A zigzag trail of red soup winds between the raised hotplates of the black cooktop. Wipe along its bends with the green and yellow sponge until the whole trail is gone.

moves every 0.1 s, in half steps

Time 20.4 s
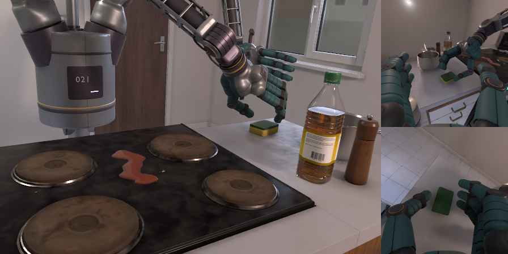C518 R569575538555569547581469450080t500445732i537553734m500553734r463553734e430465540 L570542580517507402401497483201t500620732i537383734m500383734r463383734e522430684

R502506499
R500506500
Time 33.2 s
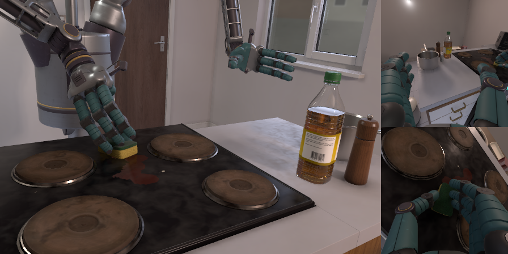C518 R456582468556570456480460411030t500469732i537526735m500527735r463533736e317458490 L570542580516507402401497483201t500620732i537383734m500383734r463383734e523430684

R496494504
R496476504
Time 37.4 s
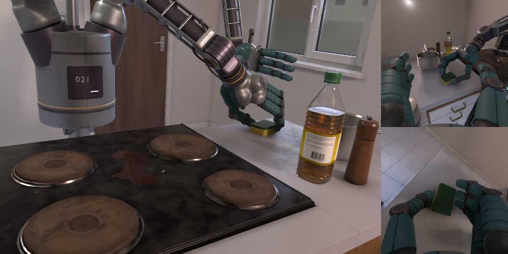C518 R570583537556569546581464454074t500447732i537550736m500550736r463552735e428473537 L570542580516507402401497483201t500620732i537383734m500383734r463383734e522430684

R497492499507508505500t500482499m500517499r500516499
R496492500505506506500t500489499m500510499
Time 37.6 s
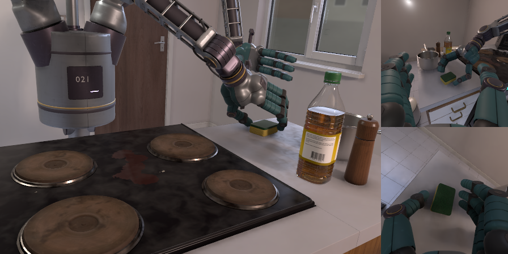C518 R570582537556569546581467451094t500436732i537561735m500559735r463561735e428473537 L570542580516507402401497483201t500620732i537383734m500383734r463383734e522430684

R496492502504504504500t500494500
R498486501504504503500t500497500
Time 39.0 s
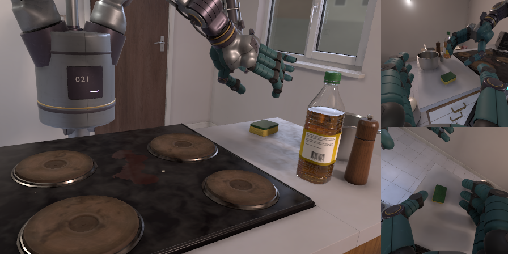C518 R559550527558565549579470446101t500434732i537562735m500563734r463563735e415446528 L570542580516507402401497483201t500620732i537383734m500383734r463383734e522430684

hold
hold
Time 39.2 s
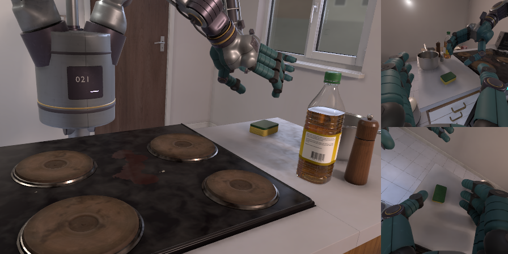C518 R559550527558565549579470446101t500434732i537562735m500563734r463563735e415446528 L570542580516507402401497483201t500620732i537383734m500383734r463383734e523430684

hold
hold
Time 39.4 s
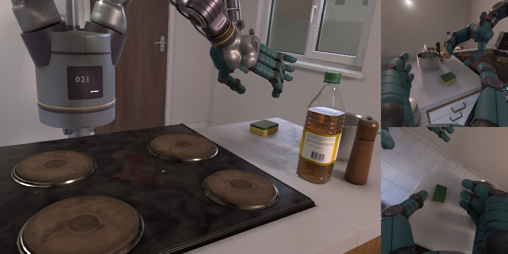C518 R559550527558565549579470446101t500434732i537562735m500563734r463563735e415446528 L570542580516507402401497483201t500620732i537383734m500383734r463383734e523430684

hold
R495494503
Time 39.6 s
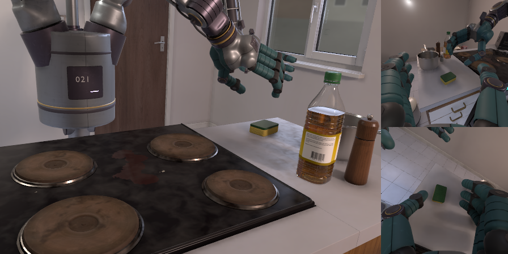C518 R559550527558565549579470446101t500434732i537562735m500563734r463563735e415447528 L570542580516507402401497483201t500620732i537383734m500383734r463383734e522430684

hold
hold
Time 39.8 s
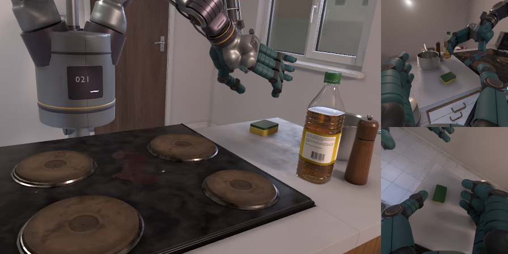C518 R559550527558565549579470446101t500434732i537562735m500563734r463563735e415446528 L570542580516507402401497483201t500620732i537383734m500383734r463383734e522430684

R496496502
hold
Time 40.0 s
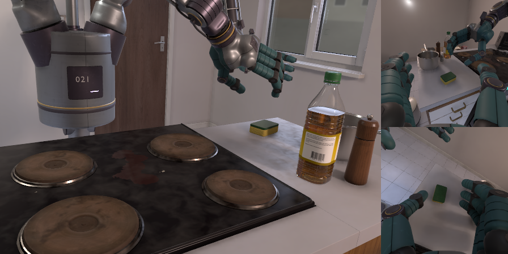C518 R559550527558565549579470446101t500434732i537562735m500563734r463563735e415446528 L570542580516507402401497483201t500620732i537383734m500383734r463383734e522430684

hold
hold
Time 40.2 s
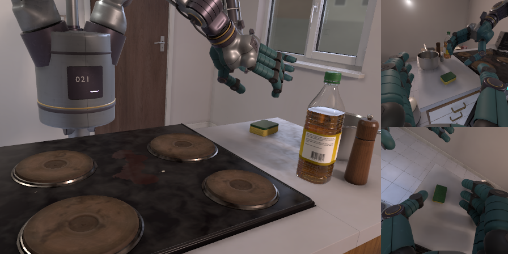C518 R559550527558565549579470446101t500434732i537562735m500563734r463563735e415446528 L570542580517507402401497483201t500620732i537383734m500383734r463383734e522430684

hold
hold
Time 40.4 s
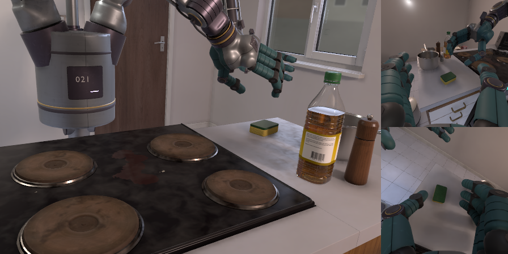C518 R559550527558565549579470446101t500434732i537562735m500563734r463563735e415446528 L570542580516507402401497483201t500620732i537383734m500383734r463383734e522430684

hold
hold
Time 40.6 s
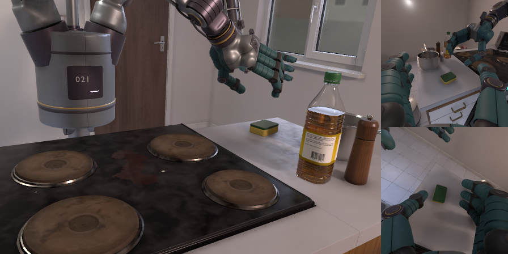C518 R559550527558565549579470446101t500434732i537562735m500563734r463563735e415446528 L570542580516507402401497483201t500620732i537383734m500383734r463383734e522430684

hold
hold
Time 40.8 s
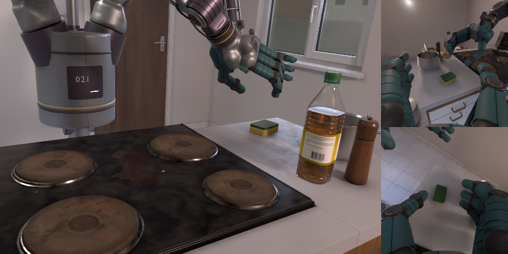C518 R559550527558565549579470446101t500434732i537562735m500563734r463563735e415446528 L570542580516507402401497483201t500620732i537383734m500383734r463383734e522430684

hold
hold
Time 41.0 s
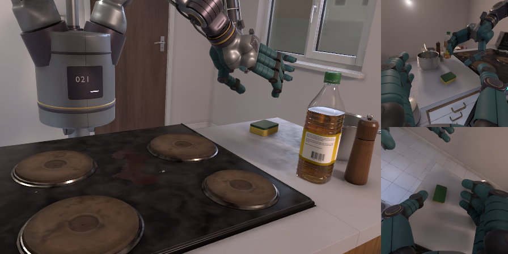C518 R559550527558565549579470446101t500434732i537562735m500563734r463563735e415446528 L570542580516507402401497483201t500620732i537383734m500383734r463383734e522430684

hold
hold
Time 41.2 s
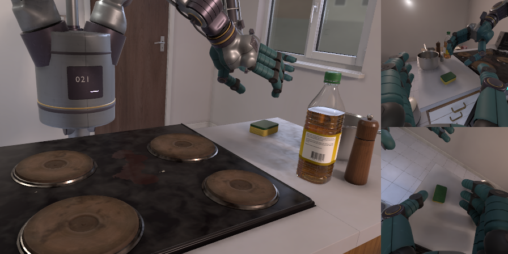C518 R559550527558565549579470446101t500434732i537562735m500563734r463563735e415446528 L570542580516507402401497483201t500620732i537383734m500383734r463383734e522430684

done
